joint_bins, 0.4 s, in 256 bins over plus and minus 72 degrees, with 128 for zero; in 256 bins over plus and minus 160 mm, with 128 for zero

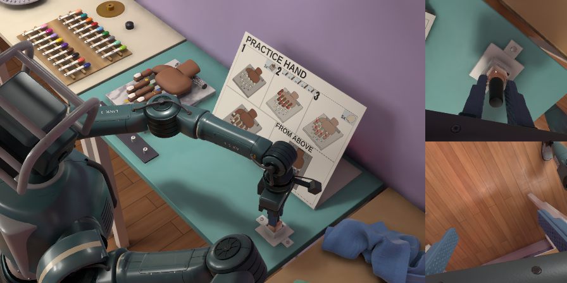R joints 117 28 68 110 65 89 38, 58 -589 950, 0 0 -100, 0 100 0, 110. L joints 94 -17 -92 41 -86 91 6, 516 -125 842, 0 0 -100, -78 -62 0, 26. Torso joints 251. Base. Camera 32 -912 2045, 27 65 -72, 91 -41 -3

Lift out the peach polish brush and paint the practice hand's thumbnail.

128 128 128 128 128 128 128 255 128 127 129 127 127 129 49 60 128 128 128 128
